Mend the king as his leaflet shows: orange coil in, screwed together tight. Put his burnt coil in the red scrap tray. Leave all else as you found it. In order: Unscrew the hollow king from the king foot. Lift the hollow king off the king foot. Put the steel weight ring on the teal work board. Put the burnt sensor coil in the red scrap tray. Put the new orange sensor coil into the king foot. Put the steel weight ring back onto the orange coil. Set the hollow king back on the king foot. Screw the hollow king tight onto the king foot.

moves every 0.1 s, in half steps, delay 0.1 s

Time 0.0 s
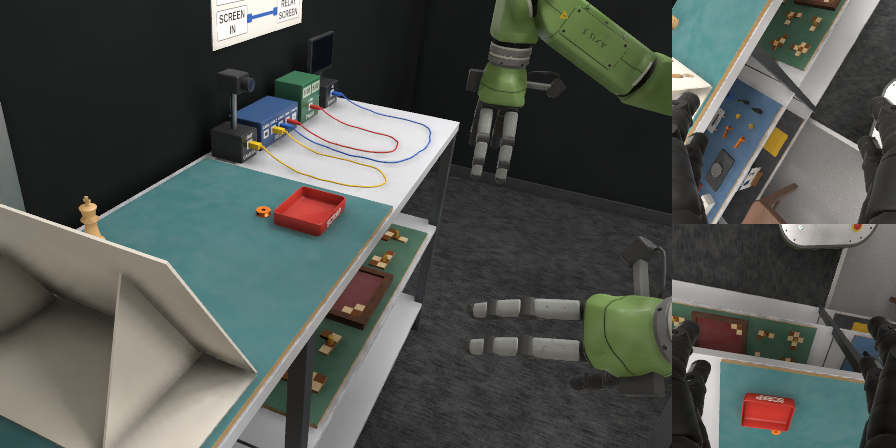C530 R568586462500600500480500402126t518426647i518574647m482574647r482426647e637551446 L556596359457568559589543515126t518574647i518426647m482426647r482574647e633566379

R500502500 L500502500
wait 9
B501501497
B505504488
B511507475
B518511461
B523514450
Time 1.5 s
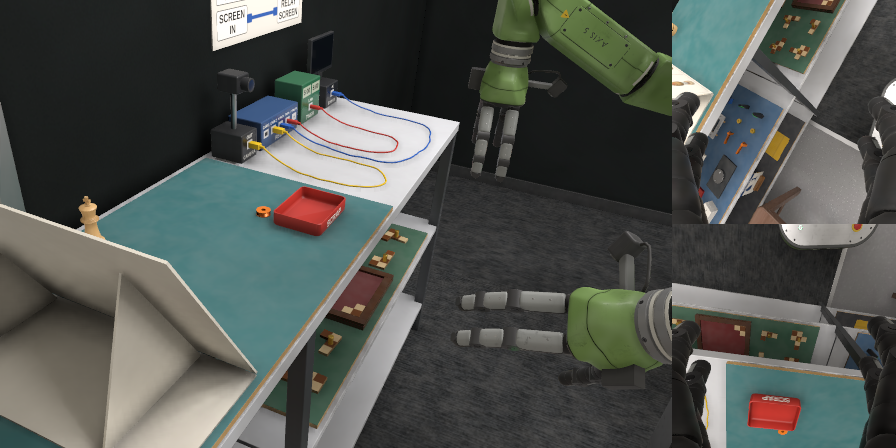C530 R569585465500600500474500403126t518426647i518574647m482574647r482426647e636551444 L551596362460568562590544510126t518574647i518426647m482426647r482574647e628566378

B528517440
B531519432
B535521425
B536522421
B538523418
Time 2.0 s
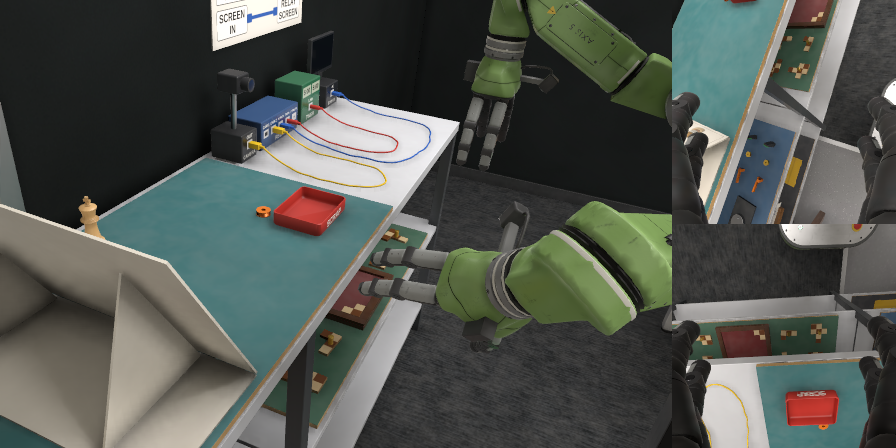C530 R569586475500600500451500413126t518426647i518574647m482574647r482426647e630551438 L527596380477568570589543488126t518574647i518426647m482426647r482574647e605566376

B537523418
B536522421
B533520426
B531518433
B527515442
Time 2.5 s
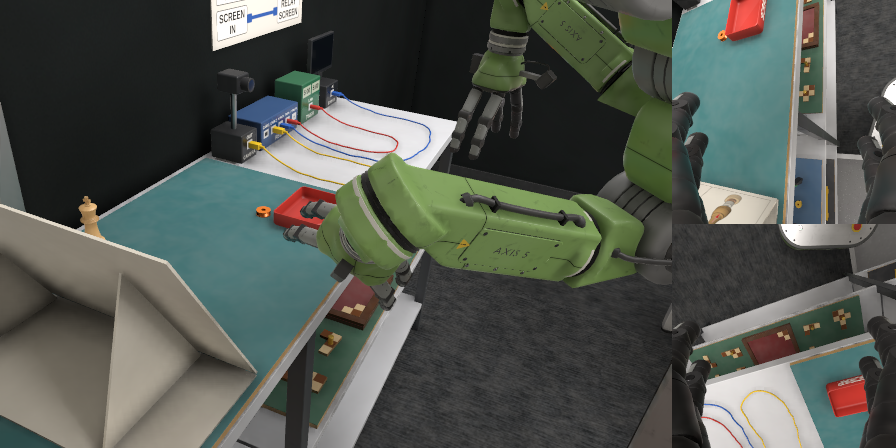C530 R572585482500600501430501429126t518426647i518574647m482574647r482426647e621551433 L506596402497567574583543465126t518574647i518426647m482426647r482574647e582567378

B523513451
R505504507 B517510463
B511507475
B505503488
hold
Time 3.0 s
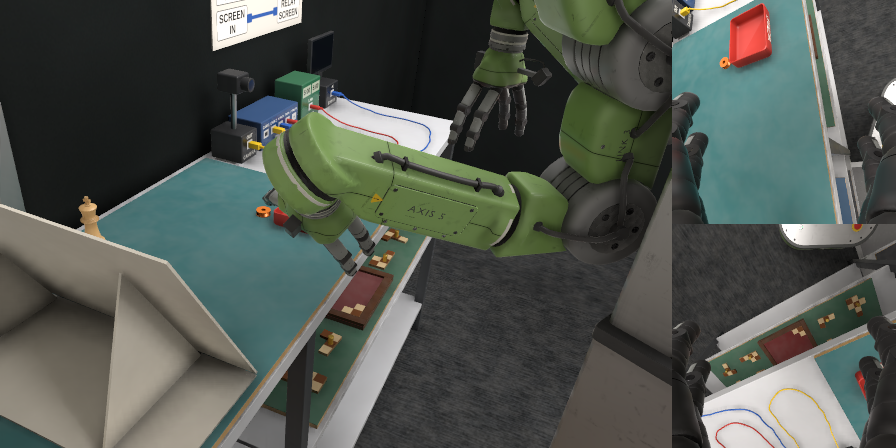C530 R575585488500600500422500438126t518426647i518574647m482574647r482426647e617551432 L500596416505568573578543455126t518574647i518426647m482426647r482574647e572566383

hold
hold
hold
hold
hold
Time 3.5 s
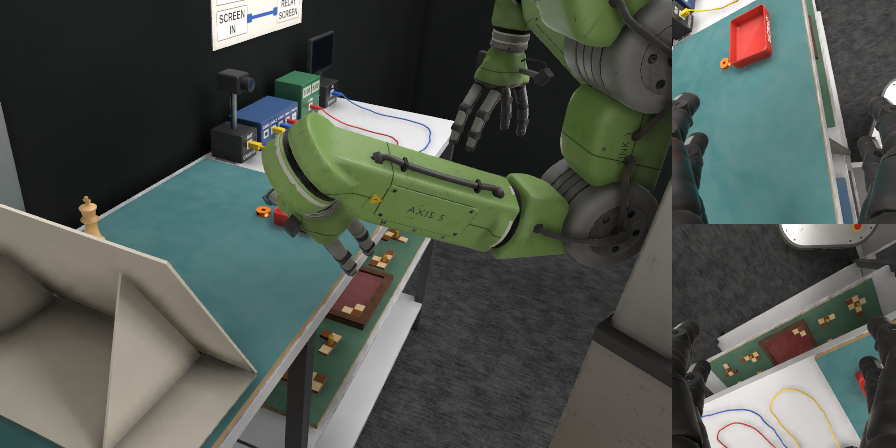C530 R575586489500600500422500438126t518426647i518574647m482574647r482426647e617551432 L500596416505568573578543455126t518574647i518426647m482426647r482574647e572566382

hold
hold
hold
hold
R487508499501480502500t500505500i500495500m500495500r500505500 L482502503497512512500t500495500i500505500m500505500r500495500
R471512493502458504500t500510500i500490500m500490500r500510500 L462502499492526527500t500489500i500511500m500511500r500489500
